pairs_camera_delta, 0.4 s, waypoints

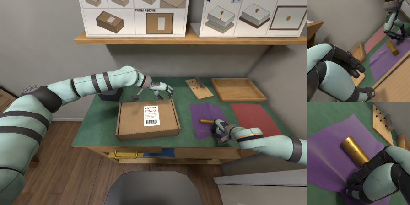R 316 149 547, 1 59 81, 3 -80 59, 0, tips 13 27 104, 18 36 103, 4 37 104. L 60 -27 519, 39 55 73, -92 27 29, 29, tips 12 -19 104, 18 -60 105, 3 -60 105. Base. Head 0 43. Camera 536, 0 -62 -79

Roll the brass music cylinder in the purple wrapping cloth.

R: position x=+0 y=+4 z=-2 rotation rx=-0.1 ry=+0.0 rz=+0.0 thumb thumb_x=+2 thumb_y=+20 thumb_z=-7 index index_x=-2 index_y=-10 index_z=-5 middle middle_x=+1 middle_y=-5 middle_z=-3 | L: position x=+0 y=+0 z=+0 rotation rx=+0.0 ry=+0.1 rz=+0.0 grip=+1 thumb thumb_x=+0 thumb_y=-1 thumb_z=+0 index index_x=+0 index_y=+1 index_z=+0 middle middle_x=+0 middle_y=+0 middle_z=+0 | base forward=+0 left=+0 turn_left=+0.0 | head pan=-0.1 tilt=+0.0
